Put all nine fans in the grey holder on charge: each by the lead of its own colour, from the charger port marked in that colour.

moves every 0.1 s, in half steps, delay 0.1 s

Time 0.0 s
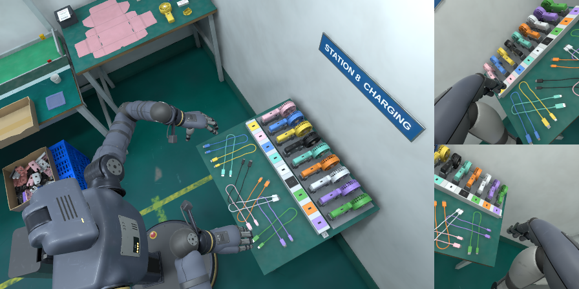C562 R477729281500600500597500523096t515488623i521606624m504606625r487607622l472604602e471691197 L450740382500600500403500477096t515512623i521394624m504394625r488393622l472396602e371737414

hold
Lm500502500
Li498500500m500519499r500511501l500502501
Li496500500m500544485r500542494l502524507
Li495500500m501554462r502563467l506554496
Lm502539457r503549448l507560468
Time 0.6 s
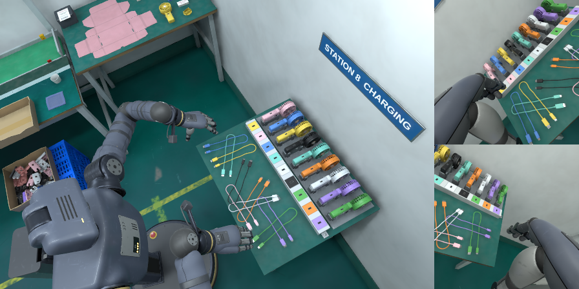C562 R477729281500600500597500523096t515488623i521606624m504606625r487607622l472604602e471691197 L450740382500600500403500477091t515512623i519394624m504418622r487412622l473404606e371737414

Li498500500m501516471l504536455
Lm501503489l501509466
Lm501501494l500499488
Lm500500495r500499495l501500495
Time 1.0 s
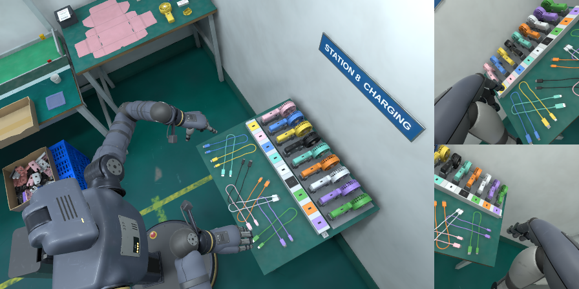C562 R477729281500600500597500523096t515488623i521606624m504606625r487607622l472604602e471691197 L450740382500600500403500477072t515512623i515395624m506456579r490461571l478462565e371737414

Rm500498500 Ll501499497
Ri498500500m500481499r500489501l500498501 Lm500500499l500499497
Ri496500500m500456485r500458494l502476507
Ri495500500m502446462r502437467l506446496
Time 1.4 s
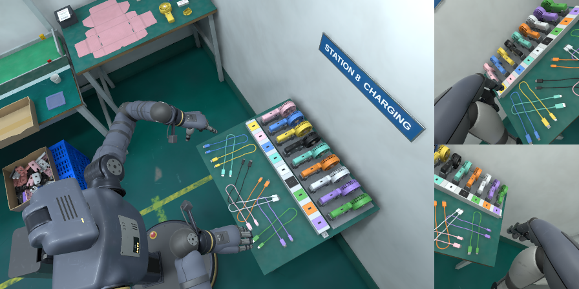C562 R477729281500600500597500523096t515488623i521606624m504600625r487604622l472604603e471691197 L450740382500600500403500477072t515512623i515394624m506456574r490460566l479461560e371737414

Rm502461457r503452448l507440467
Ri498500500m502484471l505464455
Rl501491467
Rm500499494l500501485
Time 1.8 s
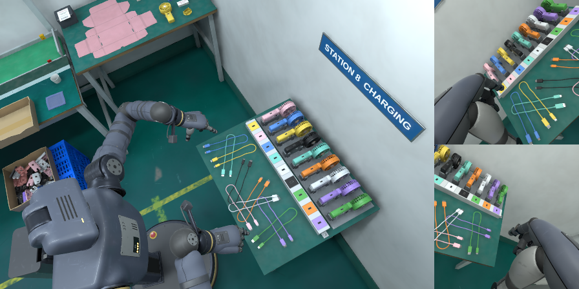C562 R477729281500600500597500523071t515488623i516604624m506544581r490540574l479537575e471691197 L450740382500600500403500477072t515512623i515394624m506457575r490460566l479461560e371737414

Rt500501500i500499500m500500495r500500495 Lt500499500i500501500
R500508500t500509501i500491501l500501497 L500508500t500491502i500509502
R500522500t500514501i500488501 L500522500t500487501i500512501
R500524500t500515501i500485501 L500524500t500486499i500515496
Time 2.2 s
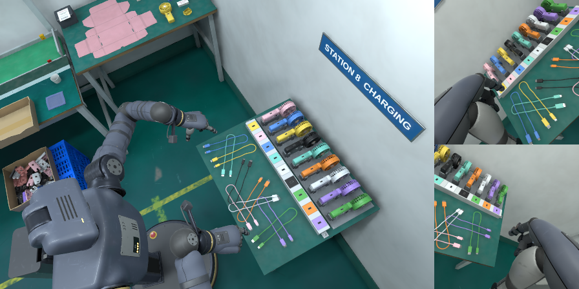C562 R477730281500600500597500523067t515491624i515601625m506543574r490540567l479539560e472691197 L450741382500600500403500477067t515509624i515398625m506457575r490460566l479461560e370737414

Rt500513500i500486500 Lt500489494i500512491
Rt500513500i500487500 Lt500489488i501513483
Rt500513500i500488500 Lt501489484i501511487
Rt500512500i500488500 Lt501488488i501510493
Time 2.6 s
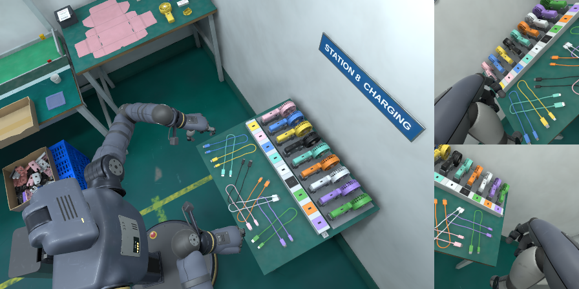C562 R477733281500600500597500523039t515509624i515582625m506543574r490540566l478539559e472693197 L450744382500600500403500477039t516491618i516418615m506457575r490460566l479461560e369739413

Rt500510500i500488500 Lt501488494i501510499
R500498500t500509500i500489500 L500498500t500491498i501510500
R500490500t500509500i500495500e500488500 L500490500t501491500i501505500e500490500
R500476500t500503500i500497500e500474500 L498476499t500499500i500502499e500476500
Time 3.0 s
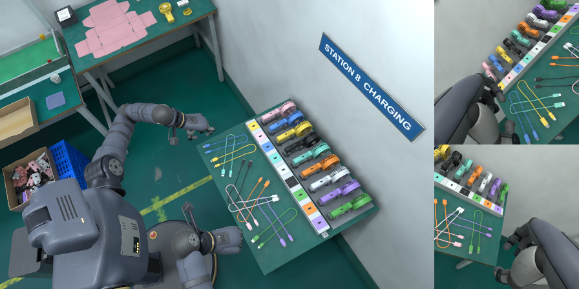C562 R477733281500600500597500523018t515523624i515568625m506543574r490540566l478539559e472693197 L450743382500600500403500477018t517477607i517432608m506457575r490460566l479461560e369739413

R498464499t500504500e500464500 L498462499t500494497i501510495m500500498r500500498l500500498e500464500
R498454499t501507498i501491498r500500499e500458500 L500452500t500500499i500502500m500499500r499500500l501500500e504456502
R498450499t500501500i500499500r500501500e500456500 L500450500t501498500m500500501r500500501l500500501e504454502
R500452500t500508498i500492498m500500499r500500499e500456500 L500454500t501492498i501506498m500500499r500499500l500500499e502454501
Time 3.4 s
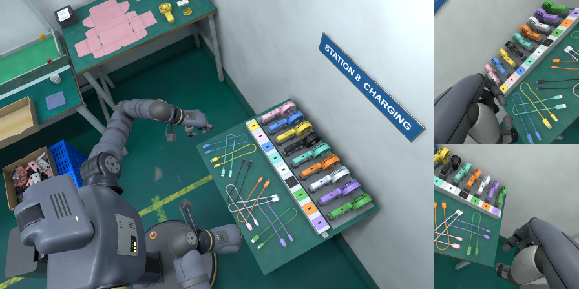C562 R477725281500600500597500523008t516530624i516563625m506543574r490540566l478539559e472685197 L450736382500600500403500477008t517471605i518439606m506457573r490460565l479461559e369731413

R500458500t499498501i499503501m500500501r500500501e500458500 L500458500t502481491i504517490m500500497r500500497l500500497e500458500
R500460500m500500501e500460500 L500460500t500502501i500497501m500500501r500500501l501500500e500460500
R500462500i499505501e500460500 L500460500i498490505m500500502r500500502l500500502e500460500
R500462500e500460500 L500460500r500500502l500500502e500460500
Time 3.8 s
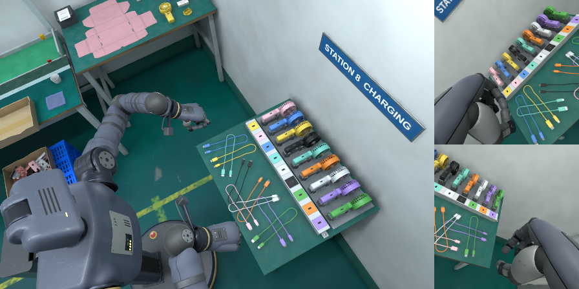C562 R477715281500600500597500523007t515531624i515562625m506543575r490540566l478539559e472676197 L450726382500600500403500477000t518461602i520446603m506457572r490460564l479461558e370722413

R500460500e500460500 L500460500e500460500
R500460500e500462500 L500462500e498462499
R500460500e500460500 L500462500e498460499
R500460500e500460500 L499460497e500460500
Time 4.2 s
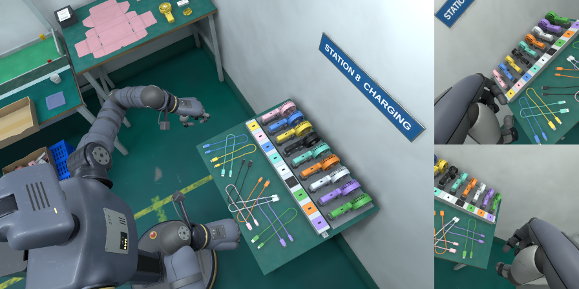C562 R477706281500600500597500523009t515530625i515564625m506543575r490540566l478539559e472667197 L450717382500600500403500477010t518471606i518436608m506457574r490460566l478461560e370713413

R501464498e501462498 L499464497e498462499
R501476498e501468498 L500474500e494470498
R498490499
hold
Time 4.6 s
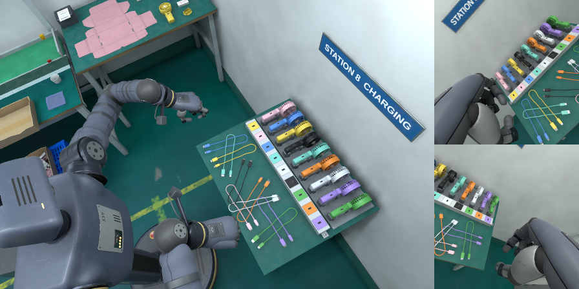C562 R477699281500600500597500523009t515530625i515564625m506543575r490540566l478539559e472659197 L450710382500600500403500477010t518471606i518436608m506457574r490460566l478461560e369705413

hold
hold
hold
hold
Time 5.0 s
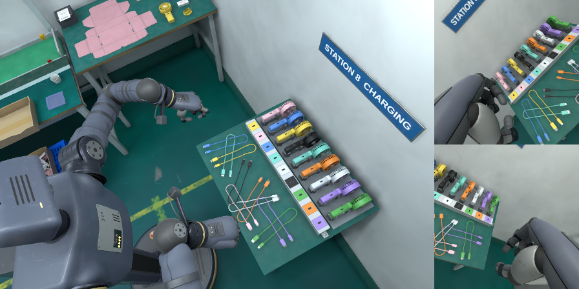C562 R477699281500600500597500523009t515530625i515564625m506543575r490540566l478539559e472658197 L450710382500600500403500477010t518471606i518436608m506457574r490460566l478461560e369705413

B508500509
B522500525
R507502505 L505502504 B537501543
B548502555
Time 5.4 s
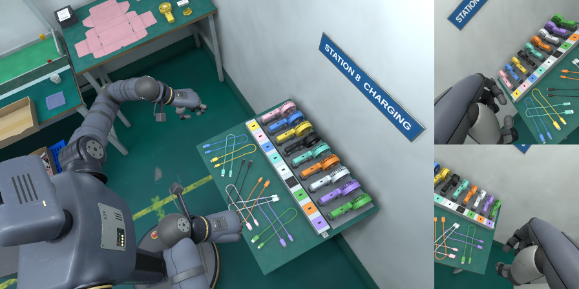C562 R481698287501600501596499528009t515530625i515564625m506543575r490540566l478539559e478658201 L449709386500600501404501472010t518471606i518436608m506457574r490460566l478461560e369705414

L511506509 B552503560
B550503557
B541502546
B527501530
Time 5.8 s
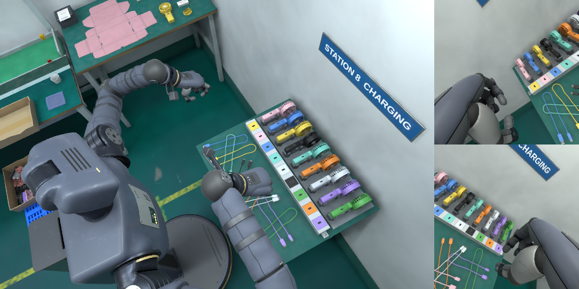C562 R501699316499600500590501544009t515530625i515564625m506543575r490540567l478539559e510658228 L452710408499600500410499456010t518471606i518436608m506457574r490460566l478461560e365705419

B512501514
R494494489 L494494489 B507500511
R496496490 B514501523
R500500500 L500500500 B525501541
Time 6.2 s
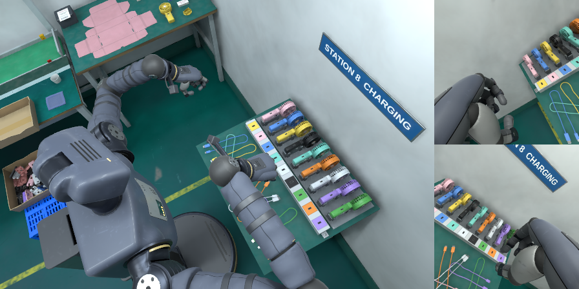C562 R503698323500600500587500549009t515530625i515564625m506543575r490540567l478539559e521658240 L449709412500600500413500451010t518471606i518436608m506457574r490460566l478461560e364705420

B534502554
L508508516 B539502561
B541503565
R496498498 B540503563
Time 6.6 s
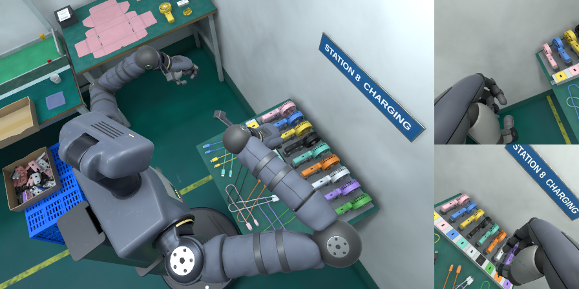C562 R509699350500600500578500563009t515530625i515564625m506543575r490540567l478539559e538658267 L440710429500600500422500437010t518471606i518436608m506457574r490460566l478461560e355705421

B535502555
B527501542
B518501528
B508501513
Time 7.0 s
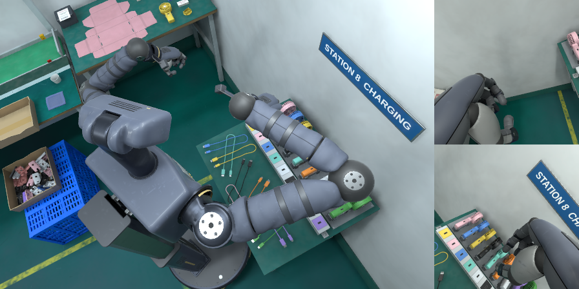C562 R509699375500600500567500574009t515530625i515564625m506543575r490540567l478539559e553658300 L429710442500600500433500426010t518471606i518436608m506457574r490460566l478461560e346705420

R499496491 L501496492
L499496491
hold
hold
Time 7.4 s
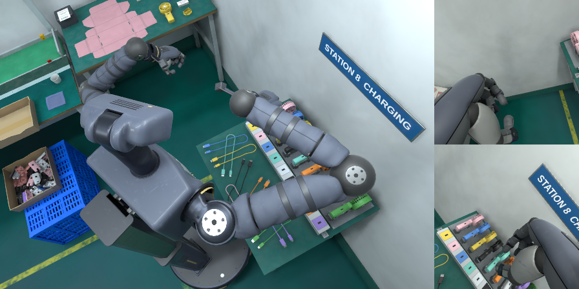C562 R509698375500600500566500575009t515530625i515564625m506543575r490540567l478539559e554658304 L429709441500600500434500425010t518471606i518436608m506457574r490460566l478461560e345705420

hold
R501502503
hold
hold
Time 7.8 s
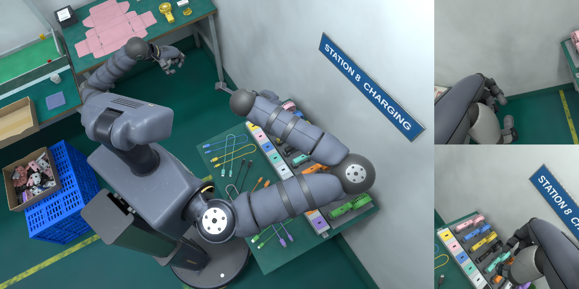C562 R509699376500600500566500575009t515530625i515564625m506543575r490540567l478539559e554658304 L429710442500600500434500425010t518471606i518436608m506457574r490460566l478461560e345705420

hold
R496518494502494501500t500501500i500499500 B500500500
R494540489506486502500
R492554482509476504500
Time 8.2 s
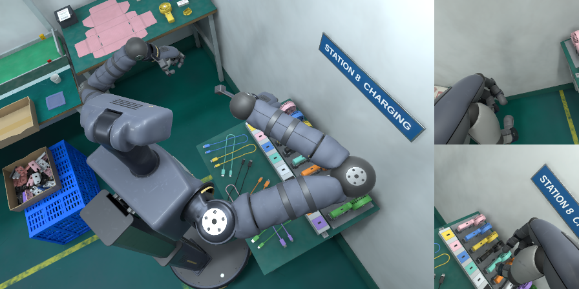C562 R509701375500600501563499577008t515530625i515563625m506543575r490540567l478539559e555660303 L428710442500600500434500425010t518471606i518436608m506457574r490460566l478461560e345705420

R493558475511470505500
R491556475513468505500
R490554478513468505500
R490550483513468505500
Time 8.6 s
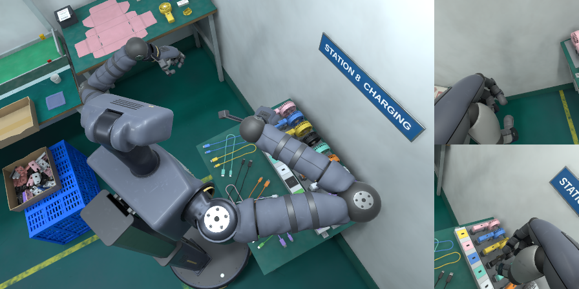C562 R507714370495599509545494589008t515530625i515563625m506543575r490540567l478539559e558671291 L429709442500600500434500425010t518471606i518436608m506457574r490460566l478461560e345705420

R492548484512466507500
R494546484512466507500
R494546482513468505500
R492544482513468505500
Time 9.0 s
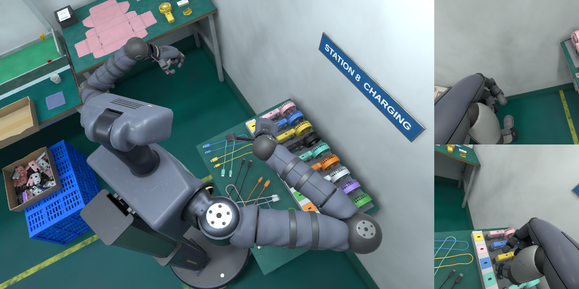C562 R505724367487598516521487597008t515530625i515563625m506543575r490540567l478539559e558681275 L429709442500600500434500425010t518471606i518436608m506457574r490460566l478461560e345705420

R492544484513466505500e487510443
R491544485513466505500e488506452
R491542485512468507500
R492544484512468507500
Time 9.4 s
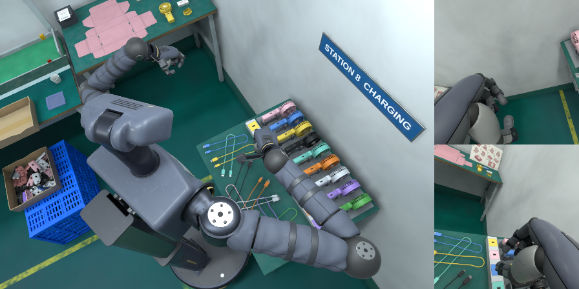C562 R502734363479596521497478598008t515530625i515563625m506543575r490540567l478539559e556684262 L429709442500600500434500425010t518471606i518436608m506457574r490460566l478461560e345705420

R492546482513468505500
R494542484511470505500
R493538486511472505500
R494536489509476504500
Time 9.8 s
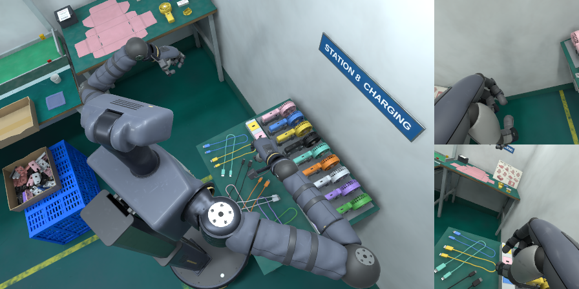C562 R500743360470593523476469592008t515530625i515563625m506543575r490540567l478539559e554685258 L429709442500600500434500425010t518471606i518436608m506457574r490460566l478461560e345705420

R496536490507480503500
R494534489508480501500
R493534486508480501500
R492542484509478504500
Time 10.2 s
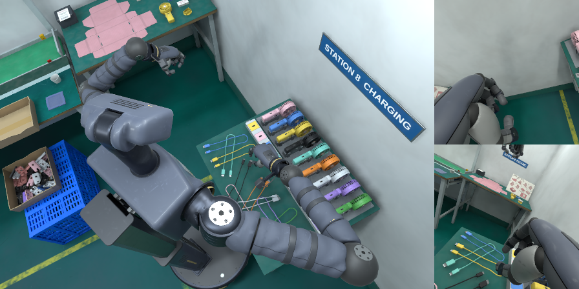C562 R499751358464590523463463585008t515530625i515563625m506543575r490540567l478539559e555687259 L429710442500600500434500425010t518471606i518436608m506457574r490460566l478461560e345705420

R491550481509478504500
R491538485507484503500
hold
hold
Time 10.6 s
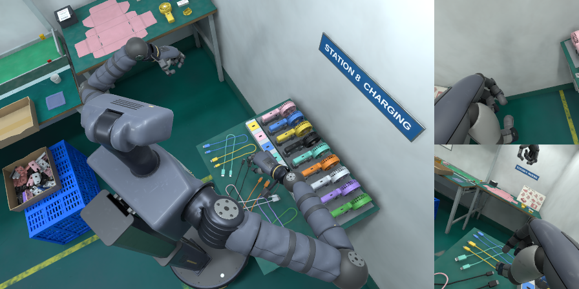C562 R497760354459588523453458578008t515530625i515563625m506543575r490540567l478539559e552697256 L429709442500600500434500425010t518471606i518436608m506457574r490460566l478461560e345705420

hold
hold
L500502500
L503512503498496499500
L506524507496492498500e508518497
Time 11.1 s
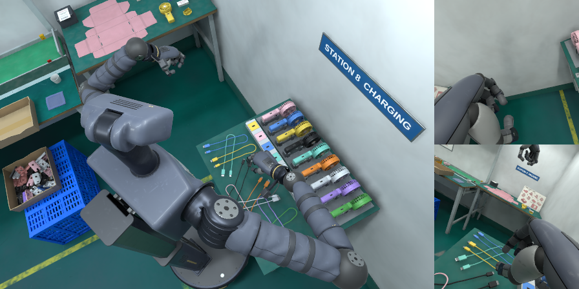C562 R497760354459588523453458578008t515530625i515563625m506543575r490540567l478539559e552697256 L429710442500600500434500425010t518471606i518436608m506457574r490460566l478461560e345705420

L508540512494486500500e513532495
L512556514494482500500e517542490
L514570514492478499500e520550484
L515586511491474501500e524558480
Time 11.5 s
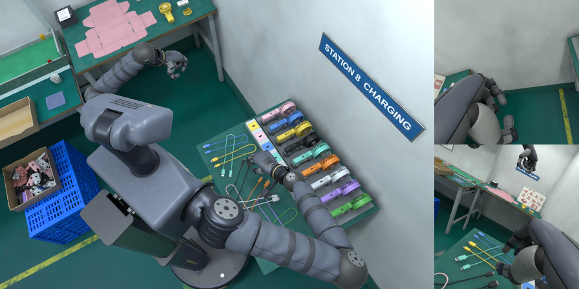C562 R497760354459588523453458578008t515530625i515563625m506543575r490540567l478539559e552697256 L431720444501600495443497418010t518471606i518436608m506457574r490460566l478461560e347711419

L516600504490470502500e526566474
L515610495490466502500e530572465
L515620485491464505500e530576454
L516626472493464506500e533576442
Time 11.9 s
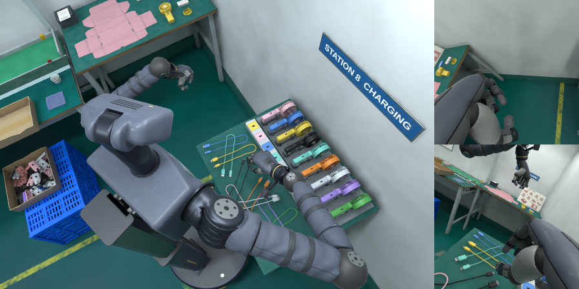C562 R497760354459588523453458578008t515530625i515563625m506543575r490540567l478539559e552697256 L434743445502599487465489407010t518471606i518436608m506457574r490460566l478461560e353725413

L515628459495464507500e533576431
L513626443497464507500e532574423
L512620429499466508500e532570414
L512608418501468509500e532562407
